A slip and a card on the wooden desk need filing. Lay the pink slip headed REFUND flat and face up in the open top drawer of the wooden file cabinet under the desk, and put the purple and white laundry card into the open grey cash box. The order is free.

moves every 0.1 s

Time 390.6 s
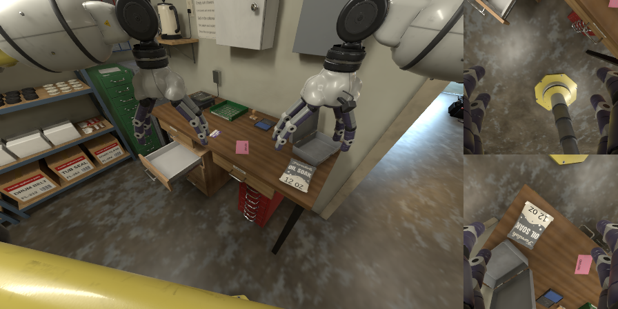C542 R566585365500600500400500501202t529383735i529616735m471616735r471384735e659518294 L441585373500600500600500499202t529617735i529383735m471383735r471617735e334519328

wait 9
Lt500498500i500502500m500502500r500497500
Lt500503498i500503500m500503500
Lt500481506i500513504m500513504r500487504
Li500513504m500513504r500487504
Lt500481507i500513504m500513504r500487504
Lt500484504i500513503m500513503r500487503
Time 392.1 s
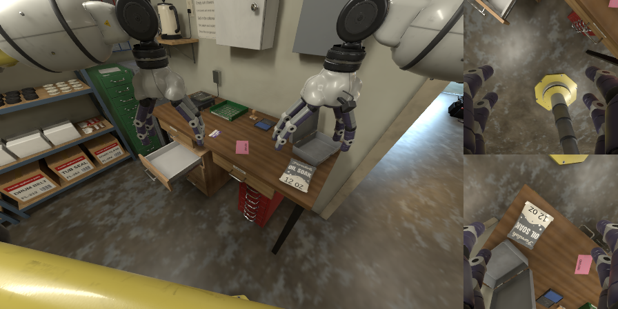C542 R566585365500600500400500501202t529383735i529616735m471616735r471384735e659518294 L441585373500600500600500499172t529596741i529399739m471399739r471601739e334519328

Lt500488503i500513503m500513503r500487503
Lt500491502i500513503m500513503r500487503
Lt500493500i500513502m500513502r500487502
Lt500495500i500513502m500513502r500487502
Lt500495500i500513502m500513502r500487502
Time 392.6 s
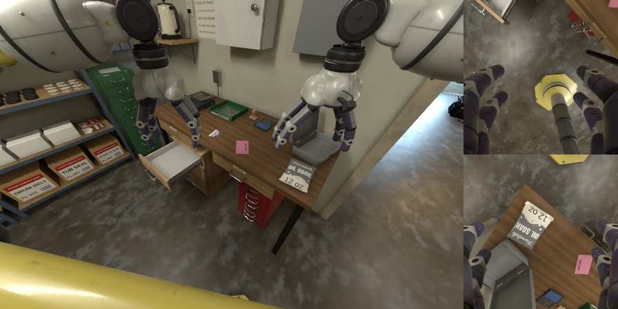C542 R566585365500600500400500501202t529383735i529616735m471616735r471384735e659518294 L441585373500600500600500499137t529582743i529419743m471419743r471581743e334519328

Lt500494500i500511501m500511501r500489501
Lr500492500
Lt500495499i500505499m500505499
Lt500495499i500504499m500504499r500496499
Lt500494498i500504499m500504499r500496499
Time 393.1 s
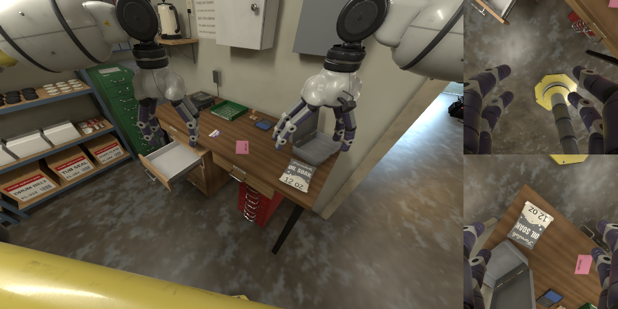C542 R566585365500600500400500501202t529383735i529616735m471616735r471384735e659518294 L441585373500600500600500499118t529574743i529430743m471430743r471571743e334519328

Lt500492498i500504499m500504499r500496499
Lt500492498i500504499m500505499r500496499
Lt500491498i500504499m500504499r500496499
Lt500491498i500504499m500504499r500496499
Lt500491498i500504499m500504499r500496499
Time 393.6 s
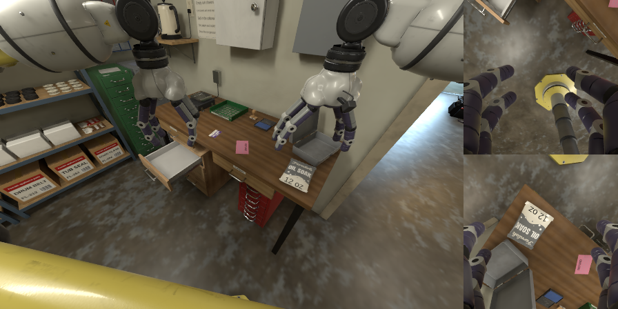C542 R566585365500600500400500501202t529383735i529616735m471616735r471384735e659518294 L441585373500600500600500499096t529559739i529437741m471437741r471563741e334519328

Lt500491497i500504499m500504499r500496499
Rt500506500i500494500m500494500r500506500 L501502503t500488489i500480494m500480494r500520494
Rt500512500i500488500m500488500r500512500 L505509519500503500500t500485482i500491494m500491494r500509494
Rt500511500i500489500m500489500r500511500 L510518536500506500500t500487477i500506495m500506495r500494495
Rt500509499i500489499m500489499r500511499 L512523545500507500500t500494487i500507498m500507498r500493498
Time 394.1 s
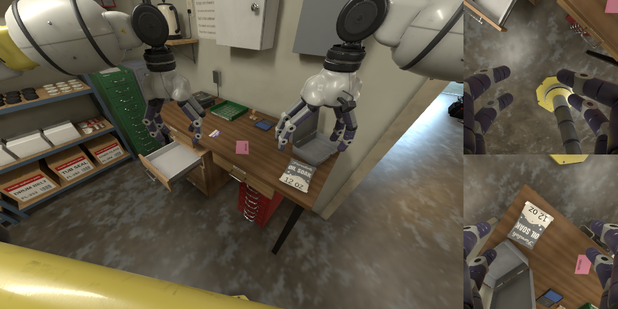C542 R566585365500600500400500501183t529395735i529604735m471604735r471396735e659518294 L444590384500600499600500492077t529538716i529435735m471435735r471565735e338521332

Rt500506500i500489500m500489500r500511500 L512523544501506500500i500511499m500511499r500489499e523508518
Rt500505500i500489500m500489500r500511500 L512522543501506500500t500501500i500512500m500512500r500488500e523508517
Rt500506500i500488500m500488500r500512500 L513522544502507500500t500501500e524509517
Rt500507500i500489500m500489500r500511500 L513523545503507500500i500512497m500512497r500488497e523509515
Rt500508500i500489500m500489500r500511500 L512522544504506500500i500512487m500512487r500488487
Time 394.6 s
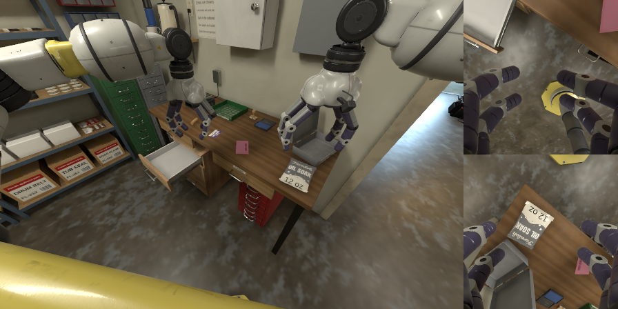C542 R566585365500600500400500501157t529405735i529588735m471588735r471412735e659518294 L450601405500600497598500481064t529539715i529449734m471449734r471551734e352527342

Rt500508500i500488500m500488500r500512500 L512522545504506500500t500501504i500511483m500511483r500489483
Rt500509500i500488500m500488500r500512500 L512522545503506499500t500503509i500503500m500503500r500497500
Rt500509500i500488500m500488500r500512500 L512522544503506499500t500495503i500507503m500507503r500493503
Rt500510500i500488500m500488500r500512500 L512522544504506500500t500499497i500504490m500504490r500496490
Rt500510500i500488500m500488500r500512500 L513522544504507500500t500499493i500502490m500502490r500498490
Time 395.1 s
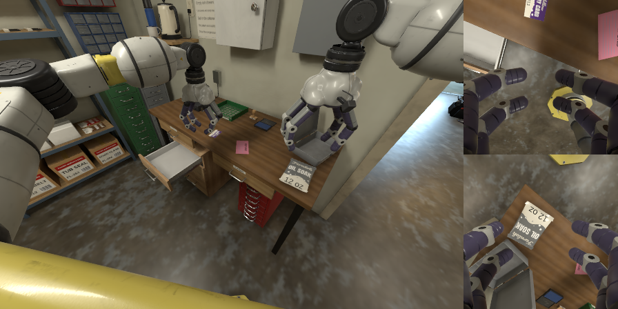C542 R566584365500600500400500501122t529421735i529568735m471568735r471432735e659518294 L457614432500600496595498467047t529537717i529464718m471465718r471535718e370536352

Rt500510500i500488500m500488500r500512500 L513522544504507500500t500501494i500498491m500498491r500502491e534509511
Rt500510500i500488500m500488500r500512500 L512522545504506501500t500497497i500499500m500499500r500501500e540510511
Rt500510500i500488500m500488500r500512500 L513522545504506501500t500495502i500510497m500510497r500490497
Rt500511500i500488496m500488496r500512496 L513521542504506500500t500501500i500501496m500501496r500499496
Rt500512500i500488489m500488489r500512489 L511520541505506501500t500500501i500502499m500502499r500498499
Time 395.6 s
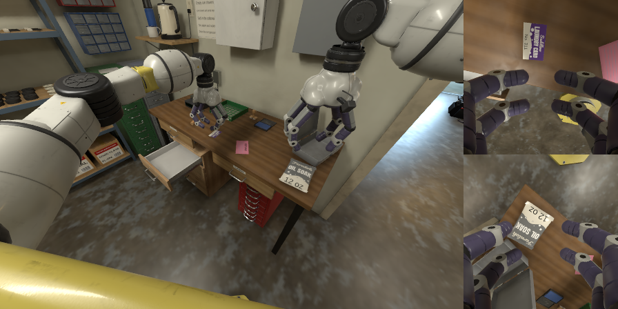C542 R566585365500600500400500501090t529436735i529551734m471551734r471449734e659518294 L463625453501600496590497456042t529535715i529467713m471467713r471533713e397545359

Rt500512500i500488482m500488482r500512482 L509514531505504501500t500504500i500497497m500497497r500503497
Rt500512499i500495490m500495490r500505490 L507508520505502501500t500501497i500498499m500497499r500503499
Rt500512490i500496490m500496490r500504490 L504505515505501502500t500500496
Rt500512484i500497492m500497492r500503492 L503504513504501502500i500498500m500498500r500502500
Rt500511481 L504504512503502501500
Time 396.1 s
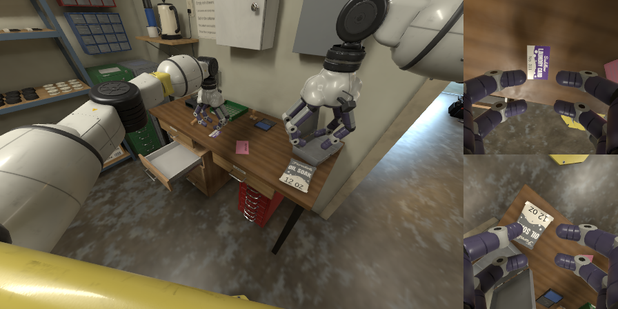C542 R566585365500600500400500501053t529458722i529537713m471537713r471463713e659518294 L466631465501600499587499451048t529537711i529463711m471463711r471537711e414550360

Rt500504490 L504505512
Rt500502493 L503505512501501501500
Rt500501500i500499499m500499499r500501499 L504505512501502501500
Rt500501503i500495498m500495498r500505498 L505504508e546510492
Rt500501499i500501500m500501500r500499500 L502502504e522504495
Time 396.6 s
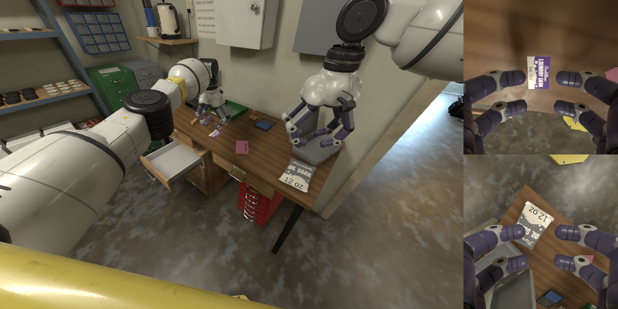C542 R566585365500600500400500501046t529463716i529534710m471534710r471466710e659518294 L467633470502600499586498449048t529537711i529463711m471463711r471537711e435555357

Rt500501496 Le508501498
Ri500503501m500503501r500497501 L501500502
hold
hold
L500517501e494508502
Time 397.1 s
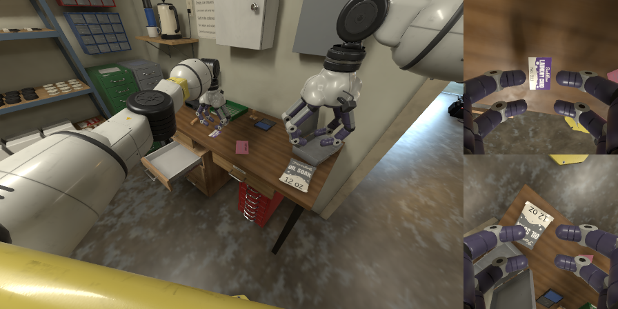C542 R566585365500600500400500501048t529464711i529537711m471537711r471463711e659518294 L467634471500600500586500449048t529537711i529463711m471463711r471537711e438556357

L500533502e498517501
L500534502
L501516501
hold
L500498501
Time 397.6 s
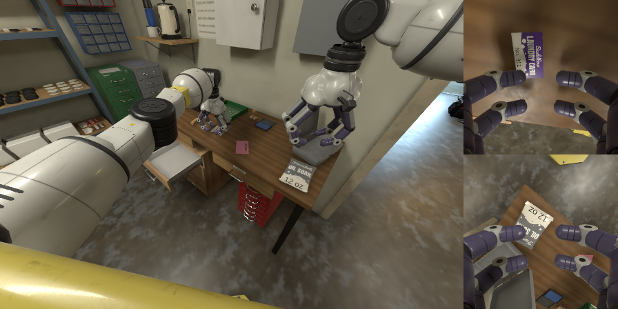C542 R566584365500600500400500501048t529464711i529537711m471537711r471463711e659518294 L467644471500600500586500449048t529537711i529463711m471463711r471537711e437562357

hold
hold
hold
L500495503502500500500t500501504i500494512m500494512r500506512e471493507
L500492503504499500500t500507518i500493521m500493521r500507521e443489511
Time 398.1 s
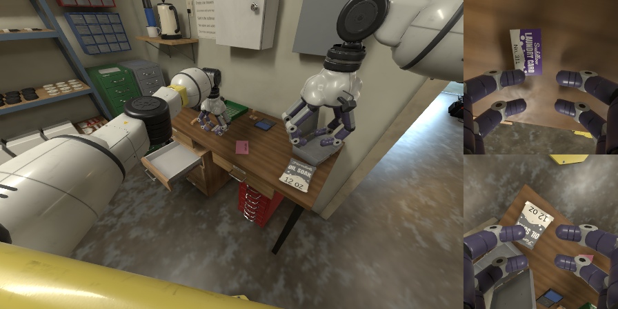C542 R566585365500600500400500501048t529464711i529537711m471537711r471463711e659518294 L467644471499600502586502449053t529538714i529459719m471459719r471541719e432560358

L498490502505499498500t500509522e442488509
L499489501505500497500i500497510m500498510r500503510e453489506
L498490500504500497500t500504506i500497504m500497504r500503504e463492504
L498489501504500497500t500504501
L497490505505499497500t500502500i500498501r500502501
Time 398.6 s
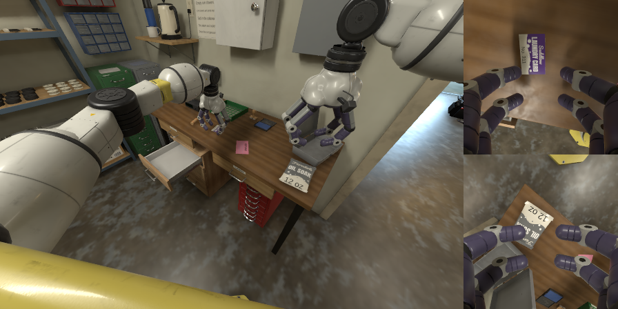C542 R566585365500600500400500501048t529464711i529537711m471537711r471463711e660518294 L467638473500599512587506451071t529548734i529452734m471452734r471548734e410555360

L495489519509499497500t500501500
L494487530512499496500
L492485535515498496500
L493485535516498496500
L492485535516499497500
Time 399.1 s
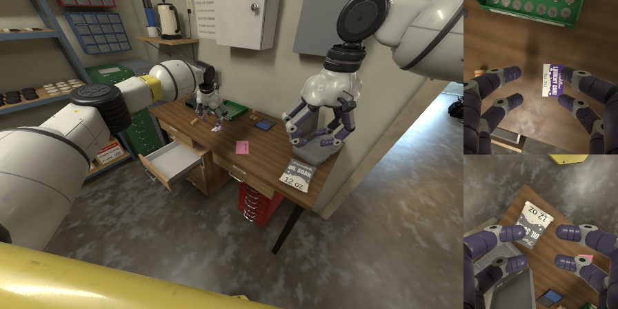C542 R566585365500600500400500501048t529464711i529537711m471537711r471463711e659518294 L463630490504594535589513456071t529548734i529452734m471452734r471548734e400552360

L493488531514499497500
L496493518509500498500
hold
hold
hold
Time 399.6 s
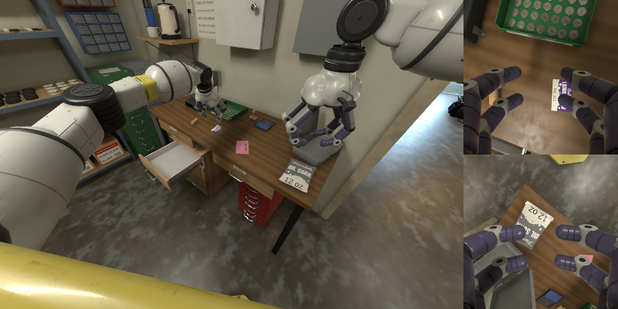C542 R566585365500600500400500501048t529464711i529537711m471537711r471463711e659518294 L462627497505589544589516458071t529548734i529452734m471452734r471548734e395552359

hold
L499514500
L499526500
L499529501
L499521501
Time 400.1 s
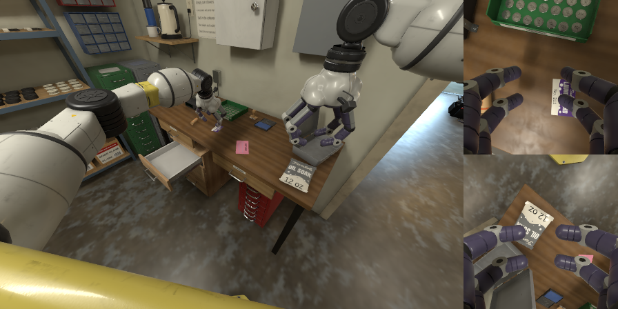C542 R566585365500600500400500501048t529464711i529537711m471537711r471463711e659518294 L461637497505589544589516457071t529548734i529452734m471452734r471548734e395556359

L500513500
L502510499
L509506496
L518504492r500502501
L531503488r500505502
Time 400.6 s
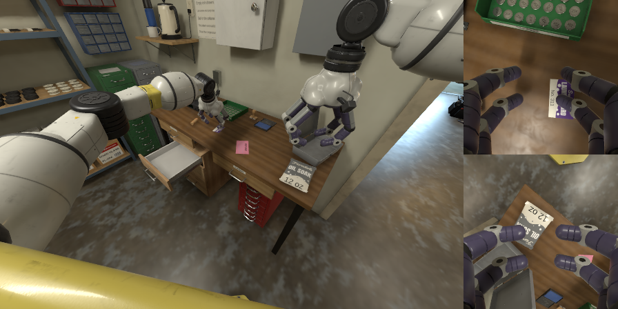C542 R566585365500600500400500501048t529464711i529537711m471537711r471463711e659518294 L465640496506589545589515457071t529548734i529452734m471452734r471544733e396558360

L540503485r500507502
L545503483r500508502
L545503483r500509502
L544503483r500510502
L545503482r500510502
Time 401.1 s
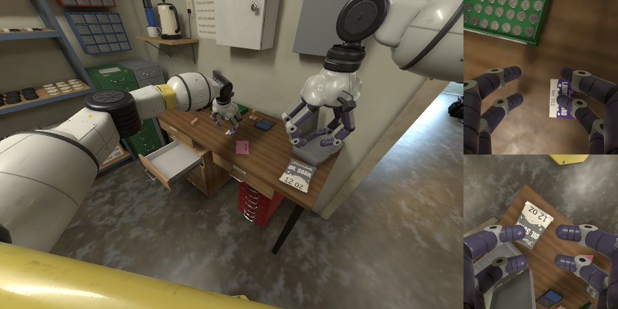C542 R566585365500600500400500501048t529464711i529537711m471537711r471463711e659518294 L490640487506589545589516458071t529548734i529452734m471452734r471546733e407556360

L545504482r500510503
L544504482r500510503
L544504482
L544505482
L543505480r500509502
